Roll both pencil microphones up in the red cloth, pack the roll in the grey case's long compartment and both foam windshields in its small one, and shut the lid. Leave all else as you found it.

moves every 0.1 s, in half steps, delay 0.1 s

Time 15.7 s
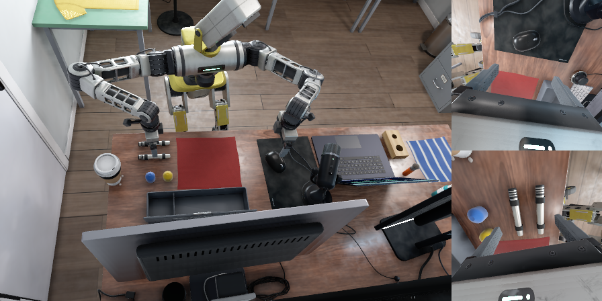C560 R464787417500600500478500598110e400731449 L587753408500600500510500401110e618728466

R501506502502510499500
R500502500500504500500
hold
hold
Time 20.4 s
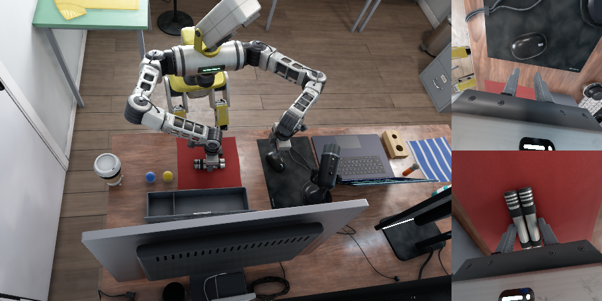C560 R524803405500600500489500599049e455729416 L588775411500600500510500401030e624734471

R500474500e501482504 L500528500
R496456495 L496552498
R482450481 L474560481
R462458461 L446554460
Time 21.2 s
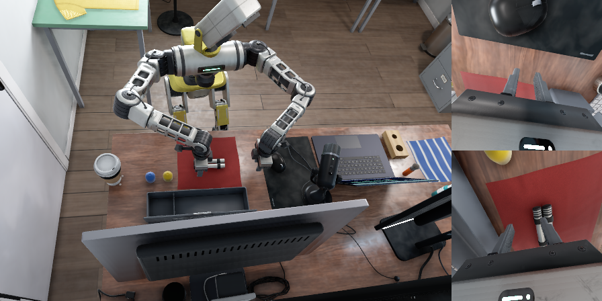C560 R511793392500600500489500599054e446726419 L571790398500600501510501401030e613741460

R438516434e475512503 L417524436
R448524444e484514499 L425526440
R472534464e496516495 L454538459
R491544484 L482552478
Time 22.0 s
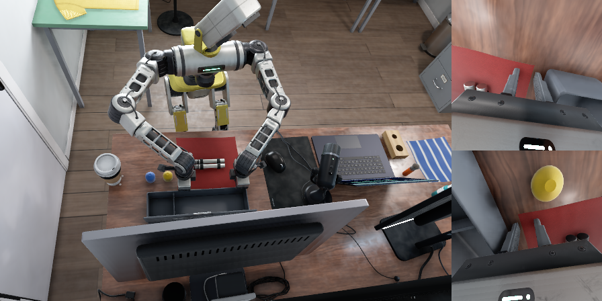C560 R498805378500600500489500599030e441733418 L554805384500600500511500401030e588747447

hold
R501504502500500500493 L501504502500500500493
R501504504500500500486 L501506504500500500486
R499504506 L501506504
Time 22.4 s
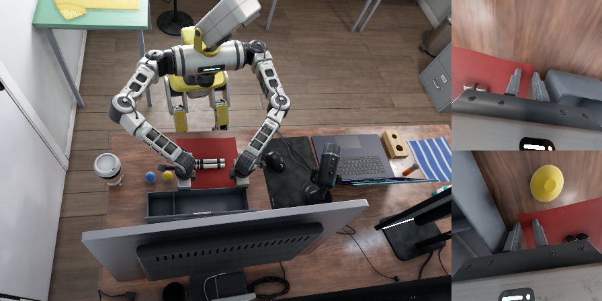C560 R498805378500600500489500599017e441733418 L554805384500600500511500401017e589747447

R497506507500500500492 L500506507500500500492
R498506511500500500492 L500506510500500500492
R498506511501500502495 L501506512500500500495
R498506511 L501506512
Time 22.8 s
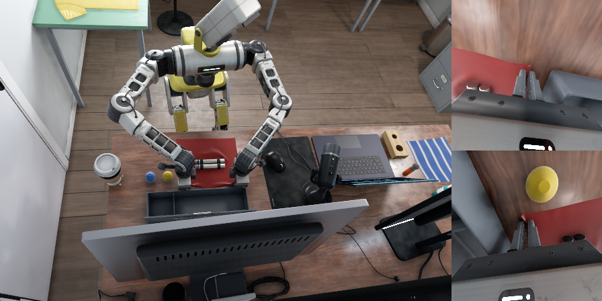C560 R498805380501600500489500599002e440733418 L554805386500600500511500401002e590747448

R499506508 L500506507
R498504504500500500500 L501506504
hold
hold
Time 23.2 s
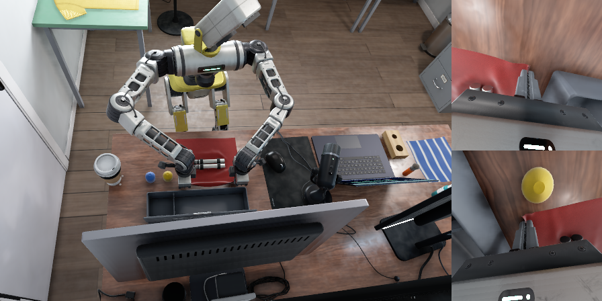C560 R498805381500600500489500599002e439733419 L553805387500600499511499401002e592747448

hold
R497482510 L501484509
R497460520 L500460517
R497444534 L497444534
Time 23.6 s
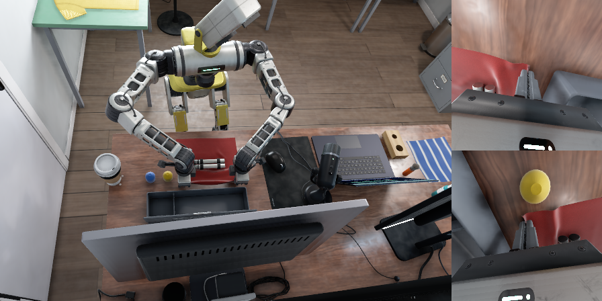C560 R498803382500600500489500599002e438732419 L553803388500600500511500401002e593747448

R495446551 L495446551
R492458565 L492458565
R491472573 L492472575
R491490570e473486517 L493490572
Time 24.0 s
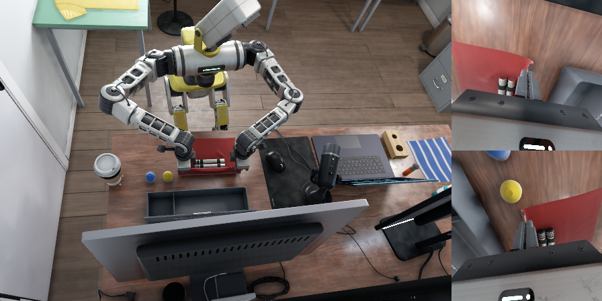C560 R497792394500600499489501599002e432727423 L552793400500600499511499401002e601742452

R493506562e478492514 L492504565
R494520556e484500509 L492518557
R495526551 L495528551
R495532538 L496534540e518510512
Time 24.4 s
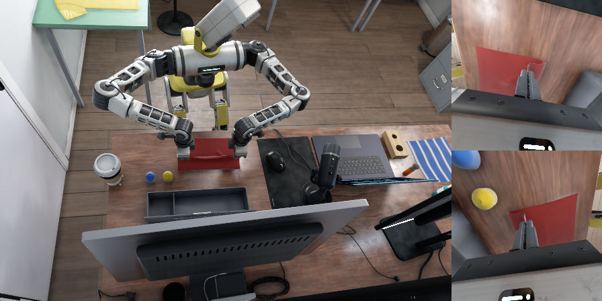C560 R495794407500600500489500599002e427725426 L551794413500600499511499401002e608742456

R497534527 L497534527
R497534517 L497534517
R499532513 L499532513
R499520506 L500518507
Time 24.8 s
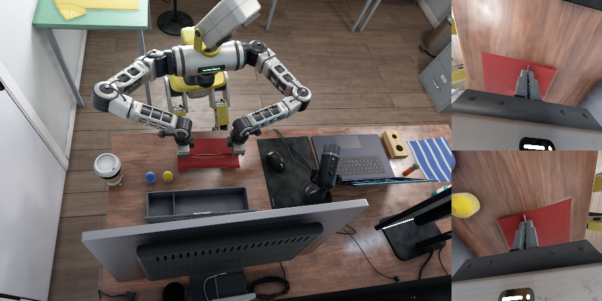C560 R495801412500600500489500599002e426727426 L550801419500600500511500401002e611745458

R500506503
hold
hold
R500500500500500500528 L500502500500500500528
hold
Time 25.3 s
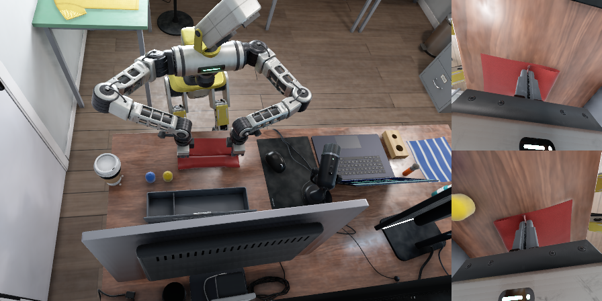C560 R495803413500600500489500599002e426728425 L550803419500600500511500401002e611746458

hold
hold
R500496500 L500496500
R500476500 L500476500
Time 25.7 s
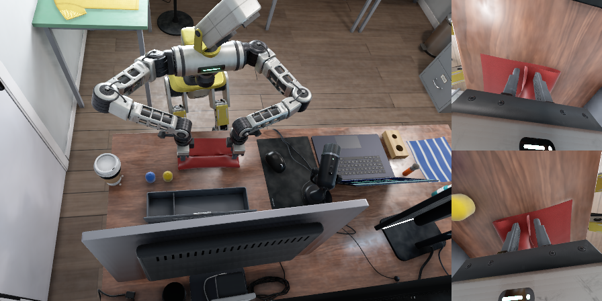C560 R495803413500600500489500599030e426728425 L550803419500600500511500401030e611746458

R499456506 L499454506
R496456535 L496456535
R492472567 L492472567
R489494584e485486513 L491494583e522490521
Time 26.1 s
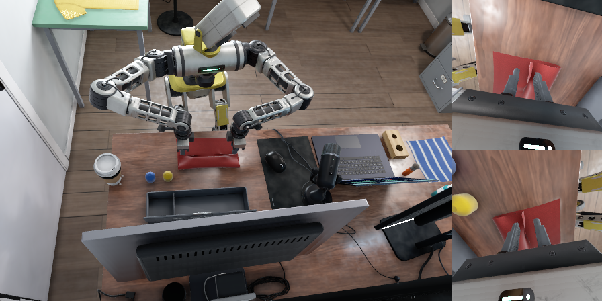C560 R494795418500600500489500599030e424726427 L549795424500600500511500401030e612743459

R491514583 L491514580
R495534555 L494534553
R498546524 L498546524
R497544507 L499544506
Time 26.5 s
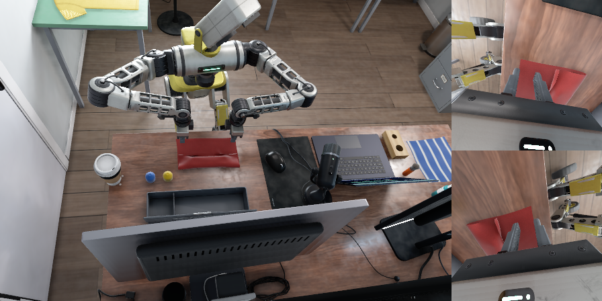C560 R493799432500600499489501599030e423725428 L548799438500600499511499401030e616743462

R500536503 L500536503
R500520500 L498520501
L500508500
hold
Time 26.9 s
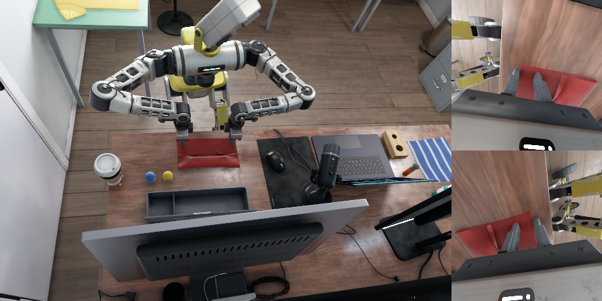C560 R492805433500600499489501599030e424728427 L548805438500600499511499401030e616747462

hold
R500506497501500502493 L500506497503500500490
R501506494501500502486 L500506497503500500490
R501506494 L499506496503502500494
R501506494502500499492 L500506493502502499490
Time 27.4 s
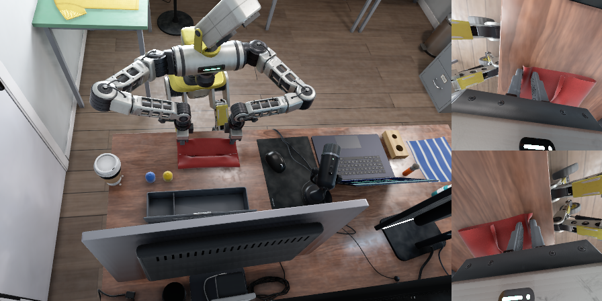C560 R493805432500600499489501599016e424728426 L548805438500600499511499401015e616747462

R500506490502500499492 L502506489502500499493
R501506487 L503506488501500502495
R501506487 L502506489501500502500
R500506490 L501506492
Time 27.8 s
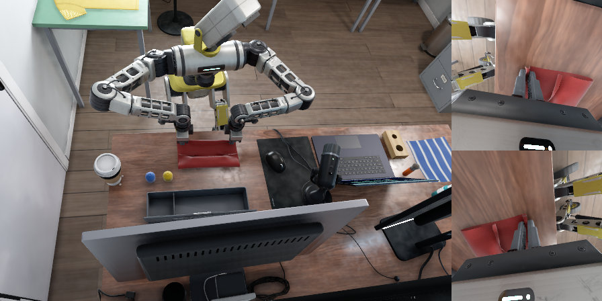C560 R493805430500600500489500599006e424728427 L548805436500600500510500401007e616747462

hold
hold
hold
R500478490 L502480489
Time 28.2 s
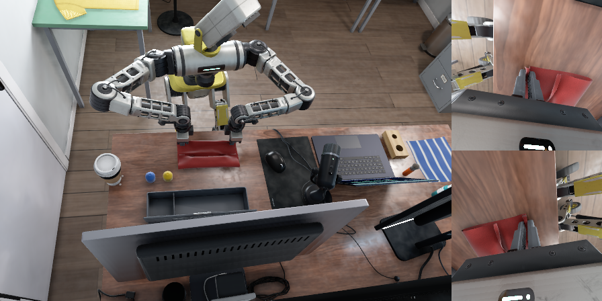C560 R493805430500600500489500599006e424729427 L548805435500600500511500401007e616747461

R501452477e494474512 L504452478
R506434457500500500495 L504432458
R508434440 L507432441
R508450423 L508450423
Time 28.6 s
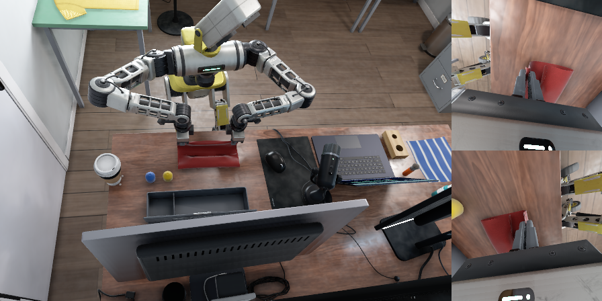C560 R494794423500600500489500599002e423725428 L549794429500600500511500401007e615743461

R510468414 L511470413
R509492417 L509494417e468490479
R509512427 L509512427
R506528437 L507526438
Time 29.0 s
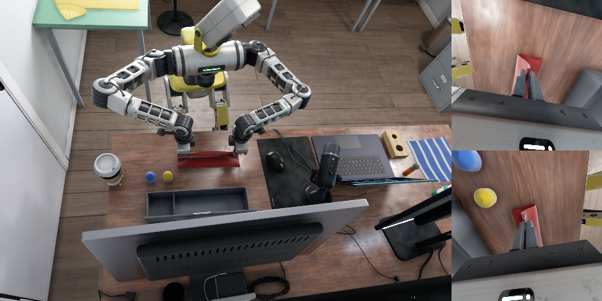C560 R495789406500600501489499599002e427724427 L551790412500600501511501401007e608739456

R506536447e521514485 L506536447
R504540460e516512488 L505540459
R503540473 L503542473
R503538480 L502540482
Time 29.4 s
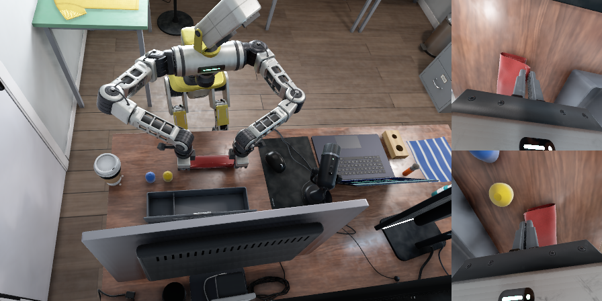C560 R496797395500600500489500599002e431727423 L552797401500600501511501401007e603743453

R502534486 L502534486
R501522492 L501520492
hold
hold
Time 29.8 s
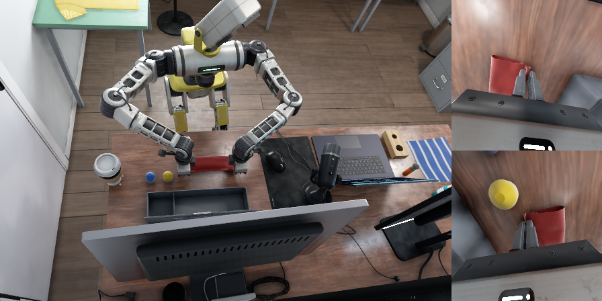C560 R497803393500600500489500599002e433730421 L552803399500600500511500401007e601746452

hold
R500500500500500500528 L500500500500500500523
hold
hold
hold
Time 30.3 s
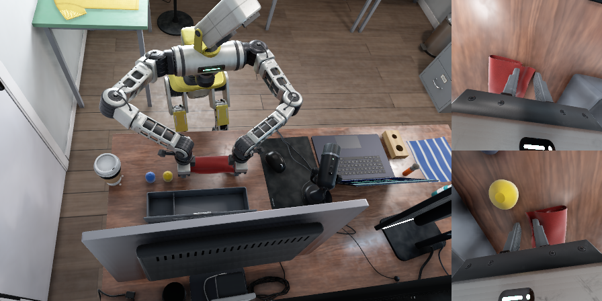C560 R497803393500600500489500599030e433730421 L552803399500600500511500401030e601746452

R500490500 L500488500
R500474500 L500464500
R505456504500500500540 L512444503500500500540
R516444508500500500540 L533432511500500500540
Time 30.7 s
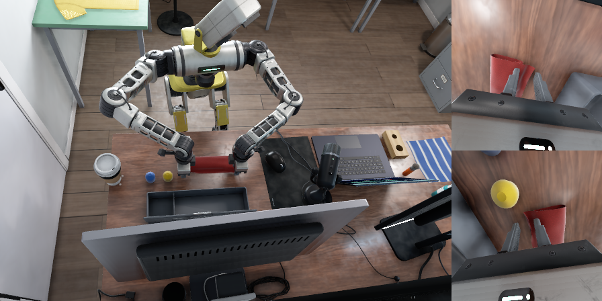C560 R497800393500600500489500599030e433729422 L552799399500600500511500401030e601745452

R534452517500500500540 L557436521500500500540
R555472529500500500520 L575448525500500500540e554472538
R569490534e555482488 L585458530500500500540e560476546
R575496535 L588460530e561484550
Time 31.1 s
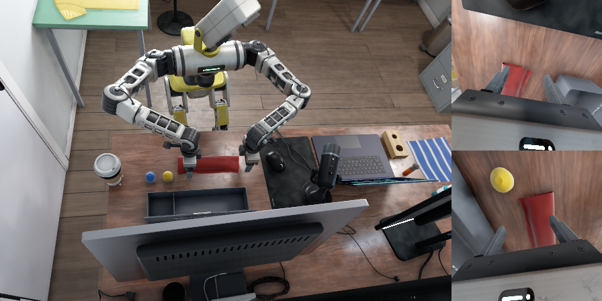C560 R504791396500600500489500599090e437725421 L563786402500600500511500401082e610739457

R571496533 L584462528e551486547
R561500530 L580466526
R546498523 L565472522
R533498515 L546480516
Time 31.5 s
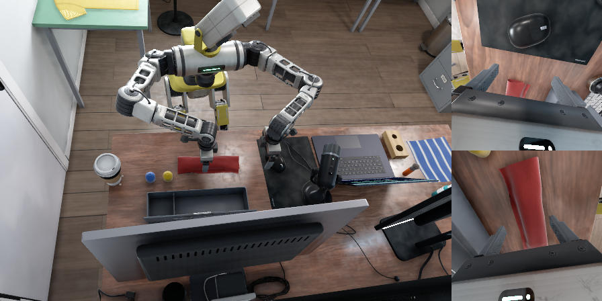C560 R519790403500600500489500599090e450722419 L582778408500600500511500401110e621735468

R520500510 L526488509
hold
hold
L500500500
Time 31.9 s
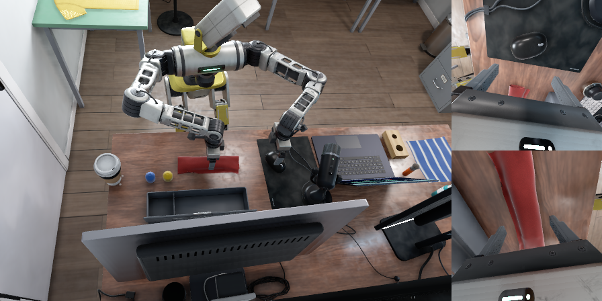C560 R524790406500600500489500599090e454722419 L588775411500600500511500401110e625735472

hold
L500500500
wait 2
R500520503
R499540506
